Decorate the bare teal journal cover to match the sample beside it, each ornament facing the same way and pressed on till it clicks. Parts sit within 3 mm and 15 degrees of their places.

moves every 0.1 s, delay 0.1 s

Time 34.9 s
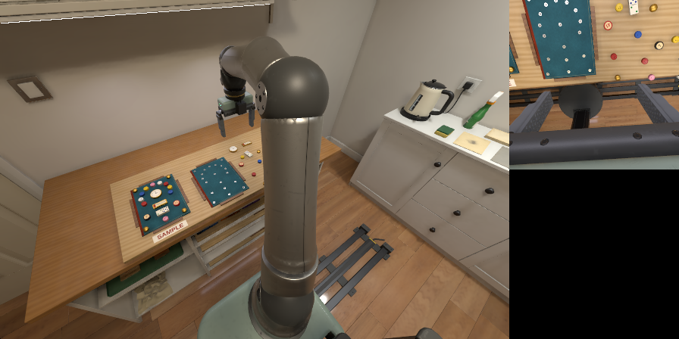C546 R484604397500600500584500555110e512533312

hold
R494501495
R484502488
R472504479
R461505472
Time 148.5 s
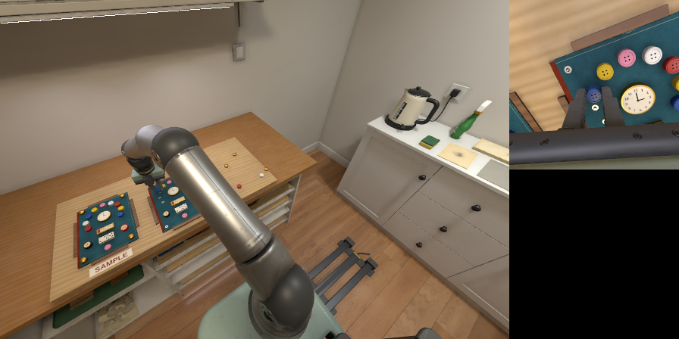C546 R393669377500600500595500532019e456570327

R500510500
R500508500
R500502500
R500497500
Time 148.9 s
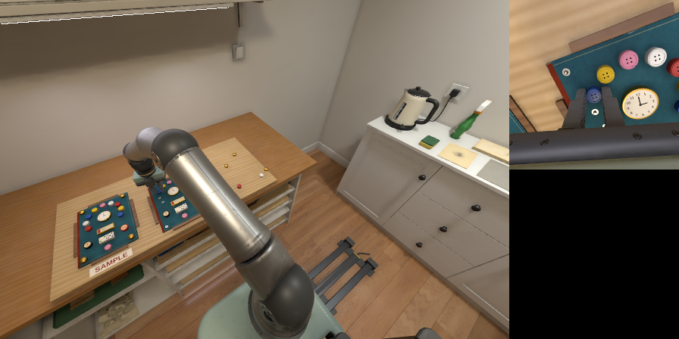C546 R393672377500600500595500532019e455571328

R500495500
hold
hold
hold
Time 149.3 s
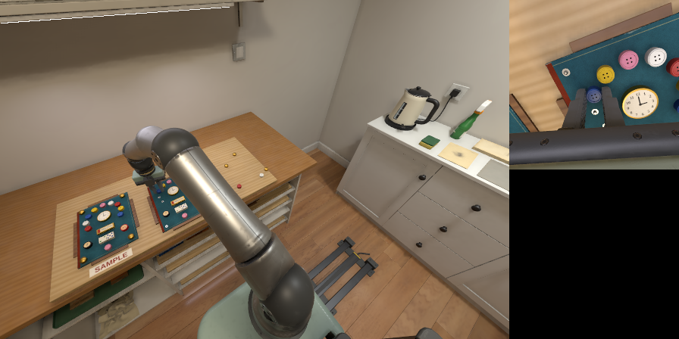C546 R393671377500600500595500531019e456571328

R500501500
R500504500500500500510
R500503500500500500507
R500501500
hold
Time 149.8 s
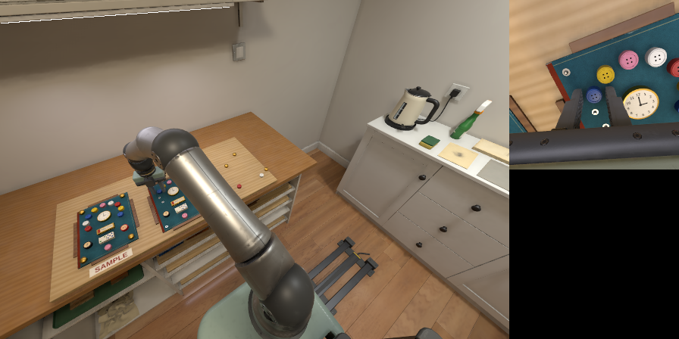C546 R393672377500600500595500531027e456571328

R500498500
R500487500
R502477501500500500506
R512479503
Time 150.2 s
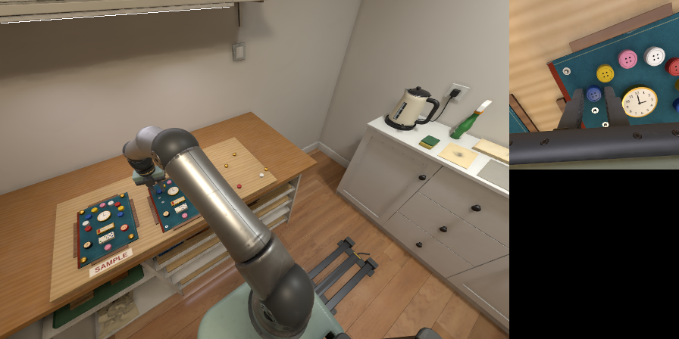C546 R393670377500600500595500532026e456570327

R524487505
R538491509
R548493511500499500500
R555496513
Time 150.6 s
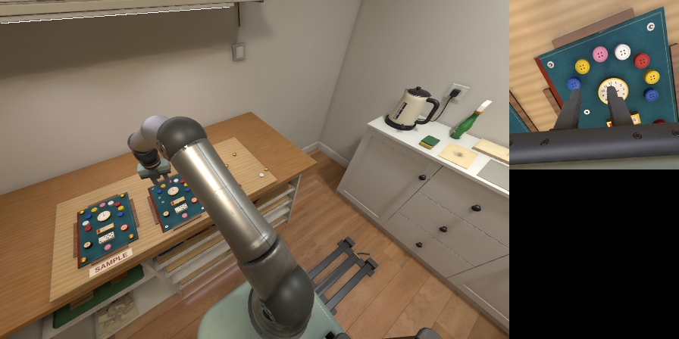C546 R403663380500600500595500532032e464562327

R558499513e534480505
R559500513
R559500513
R559500513
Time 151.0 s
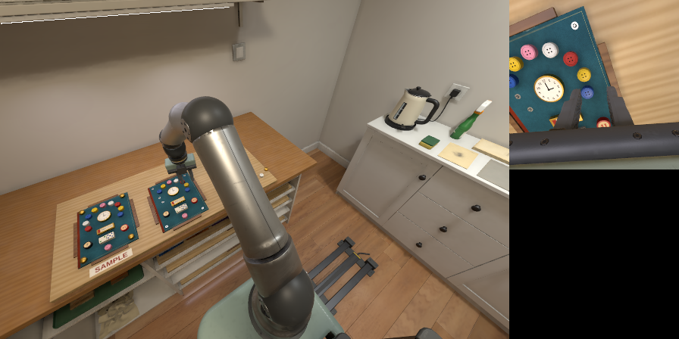C546 R429662385500600500595500532032e478553328

R559500514
R559500514
R559500513
R559500513500499500500
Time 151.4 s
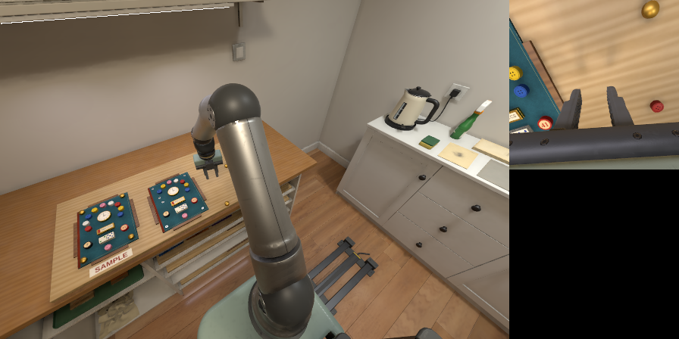C546 R455662391500600500595500532032e491548329

R559500514
R559500514
R559500513
R557500513
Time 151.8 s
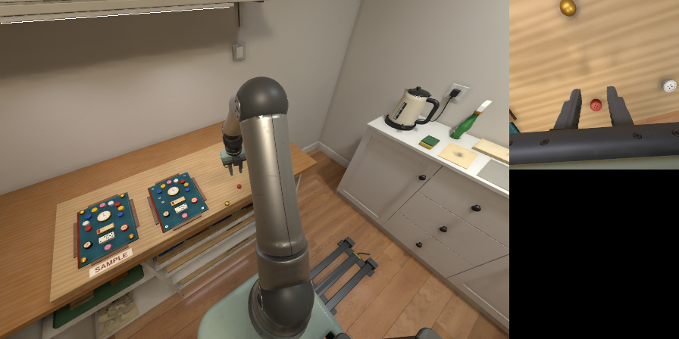C546 R482662397499600500594500533032e504546331

R552501512
R541503510
R530505507
R515509503
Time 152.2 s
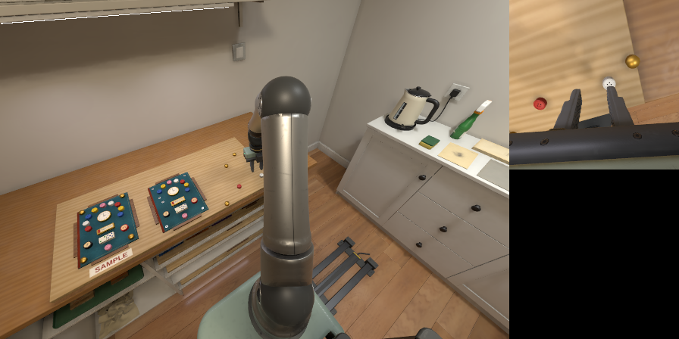C546 R504662402499600500594500533032e514546333

R504510501
R500506500
R500502500
hold
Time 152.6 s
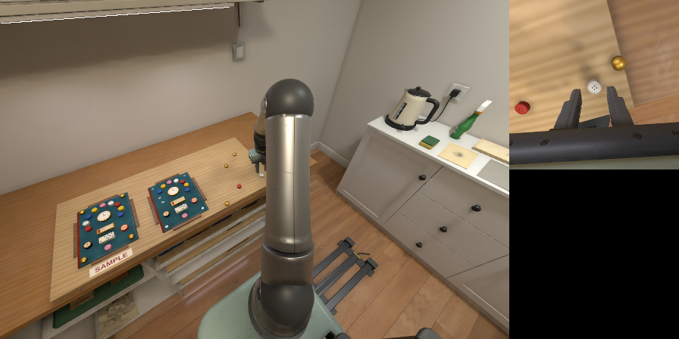C546 R508666403500600500594500533032e516548334

hold
hold
R500510499
R500520499
R501518499
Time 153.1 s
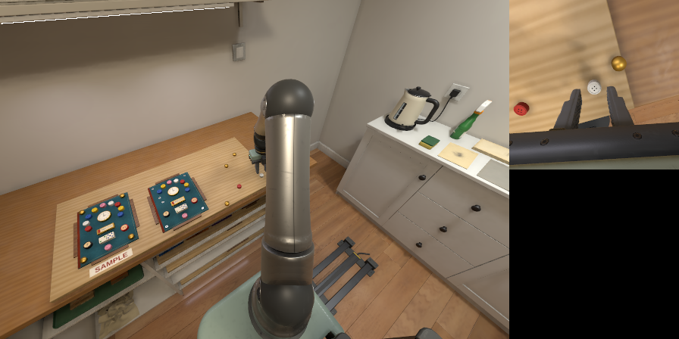C546 R508668403500600500594500533032e516549335

R501510499
hold
R499502500
R499500500500500500468
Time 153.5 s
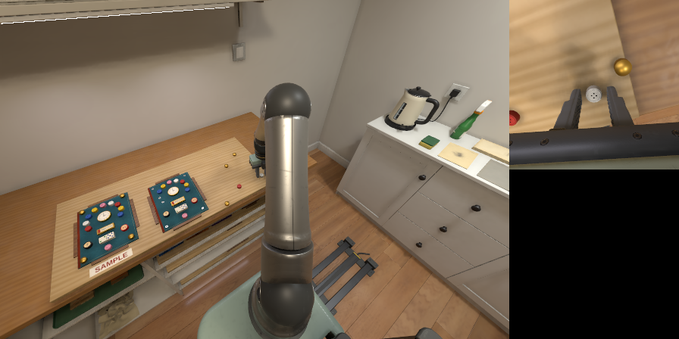C546 R509673402500600500594500533032e516551338

R500500500
hold
hold
hold
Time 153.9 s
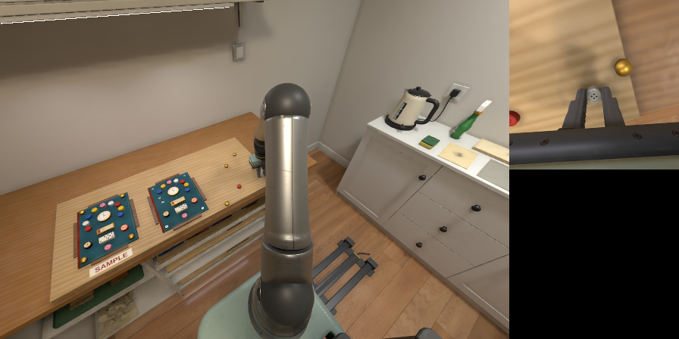C546 R508673402500600500594500533019e516551338

hold
R500486500
R498474500
R489478497500501500500
R477489493499502500500
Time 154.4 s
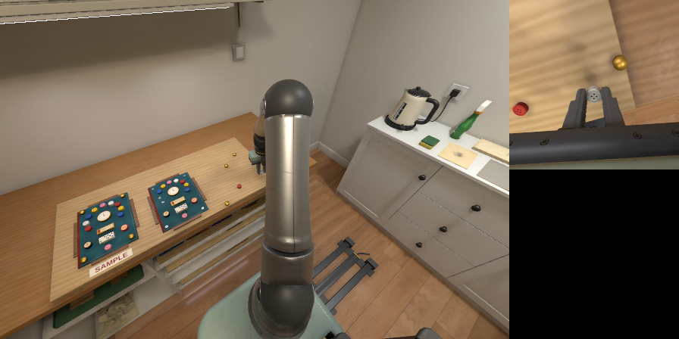C546 R508666402500600501594500533019e515549335

R462494489499504499500
R451495486500506500500e479495492
R445498484500506500500
R444499483500506500500
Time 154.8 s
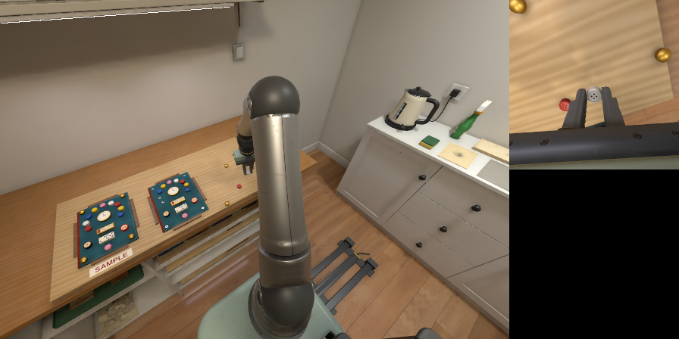C546 R492663398500600500596500527019e508546331

R441500482500506500500
R442500482500506500500
R443500483500506500500
R442500483500506501500
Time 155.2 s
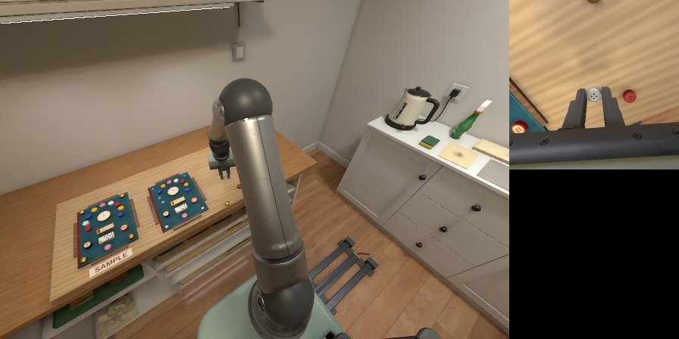C546 R463663389501600500599499517019e495546328

R441500483500507501500
R442501483500507500500
R442501483500506500500
R442500483500506500500
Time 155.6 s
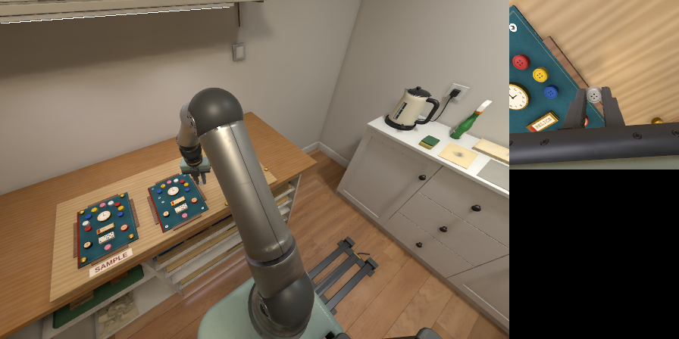C546 R437663382500600500600500507019e482548325

R443500483500506500500
R442500483500506501500
R444500483500506501500
R449500484500506500500
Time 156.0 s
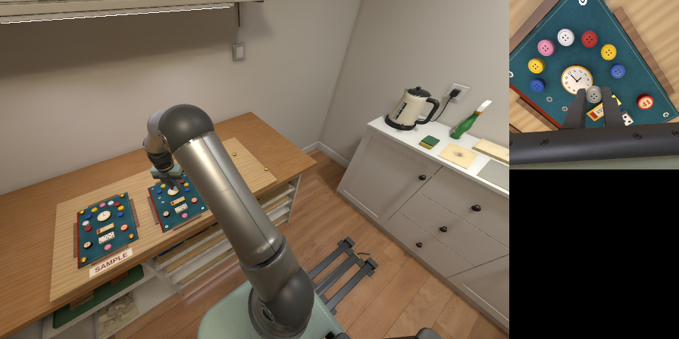C546 R411663374500600500600500497019e468554322

R459502488500504500500
R471504492500503501500
R486506496
R496506499
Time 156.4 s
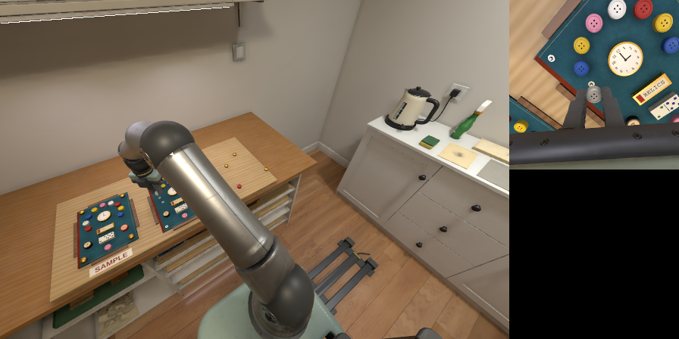C546 R395664370500600499600500491019e457562320

R500504500
hold
hold
hold
R500508501501500499500
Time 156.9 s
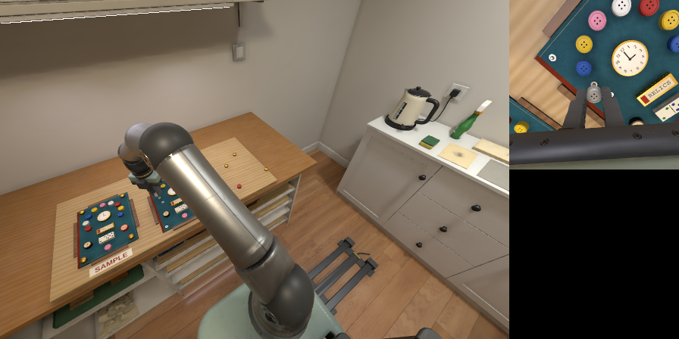C546 R395666370500600499600500491019e456563320

R500515502
R500516502
R501513501
R500510500
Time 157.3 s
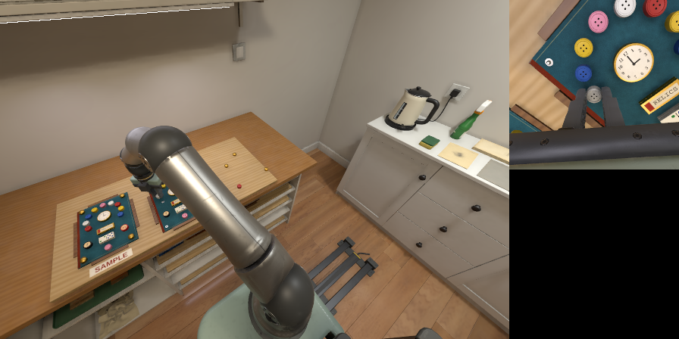C546 R395671370501600500600499491019e455565321

R500508501
R500503501
R500497501
R500496501
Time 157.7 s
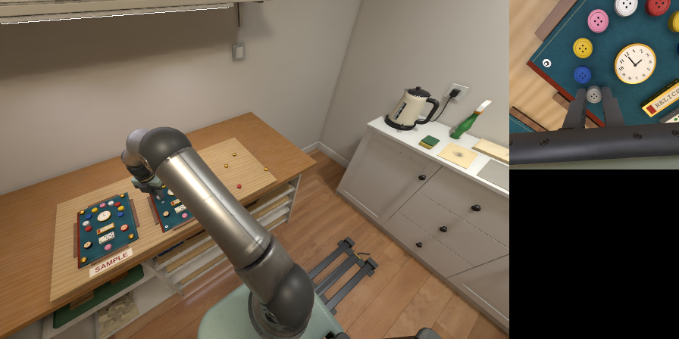C546 R395672370500600500600500491019e454566322

R500496501
hold
hold
R500500500
R500503500501500500510
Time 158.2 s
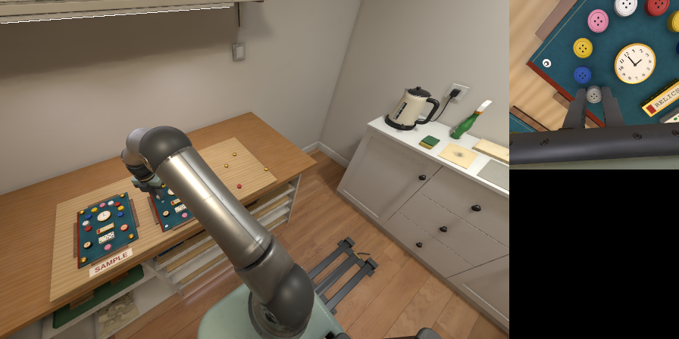C546 R395671370500600500600500491019e455565321

R500503500500500499507
hold
R500500500500500500500
R500498500
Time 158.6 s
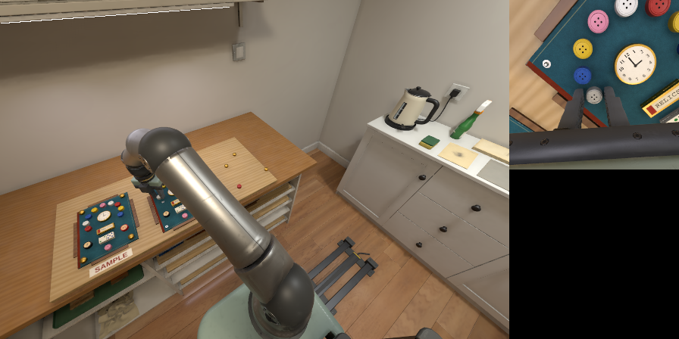C546 R395672370501600500600499491026e454566321

R500488500
R502477500500500500506e509489499
R511478502
R523486505
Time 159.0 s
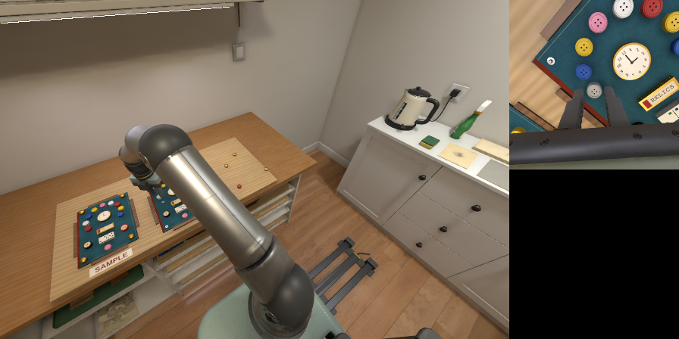C546 R395667370500600501600500491026e456563321

R537491507
R548493508
R555496510
R557499511
